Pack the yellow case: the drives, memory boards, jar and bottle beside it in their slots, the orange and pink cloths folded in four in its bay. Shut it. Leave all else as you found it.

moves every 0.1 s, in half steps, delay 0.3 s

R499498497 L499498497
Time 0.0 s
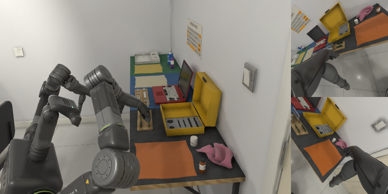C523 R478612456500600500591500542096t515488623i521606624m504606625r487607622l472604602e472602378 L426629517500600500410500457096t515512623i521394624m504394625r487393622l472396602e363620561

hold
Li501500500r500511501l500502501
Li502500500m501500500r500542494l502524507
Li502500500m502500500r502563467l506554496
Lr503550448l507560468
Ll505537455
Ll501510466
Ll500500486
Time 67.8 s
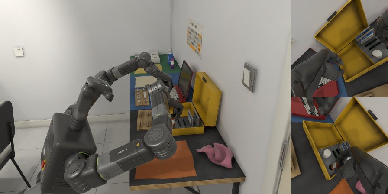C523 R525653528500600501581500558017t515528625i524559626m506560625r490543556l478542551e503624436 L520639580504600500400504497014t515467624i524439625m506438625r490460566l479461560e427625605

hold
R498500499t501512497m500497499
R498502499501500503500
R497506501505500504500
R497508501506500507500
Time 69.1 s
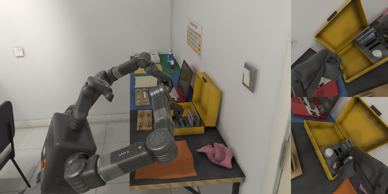C523 R524657528496600504581501559017t514528624i524559626m506560625r490543556l478542551e504627434 L520639580504600500400504497014t515467624i524439625m506438625r490460566l479461560e427625605

R499498497t499500500i500499500m500499500
R498494499t500499500i500501500m500501500
Rt500499500i500502500m500502500
Rt500498500i500502500m500503500
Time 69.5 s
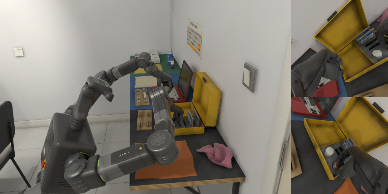C523 R524659528496600504581501559017t514528625i524559626m506560625r490543556l478542551e505628434 L520639580504600500400504497014t515467624i524439625m506438625r490460566l479461560e427625605

Rt500497500i500503500m500503500
Rt501493500i500511500m500509500r500499504l500499503
Rt501496500r500499503
Rt501499500i500506500r500498506l501498506
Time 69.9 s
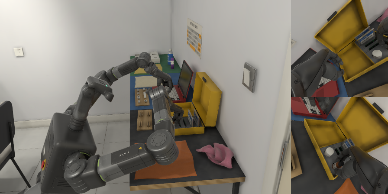C523 R524659528496600504581501559022t514525625i524561626m506562626r490543556l478542551e505628434 L520639580504600500400504497014t515467624i524439625m506438625r490460566l479461560e427625605

Ri500501499r500499504l500499503
R497494497l500500503 L497494497
R495482496501500498500t500501500r500500502l500500502e497492503 L495482496e508502497
R495468496r500500502e493480501 L493468495501500498500e510496496
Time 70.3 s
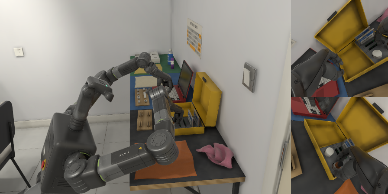C523 R524659528496600504581501559036t515521625i524571626m506571626r490541560l478540554e505628434 L520639580504600500400504497014t515467624i524439625m506438625r490460566l479461560e427625605

R495454496r500500502e486466503 L493454495e511486489
R495450496501500498500r500500502l501500501e483462504 L493448495503500499500e510478485
R496442499e481454505 L497440497e509466478
R496442499r500500502e478450506 L499440497501500498500e506462479
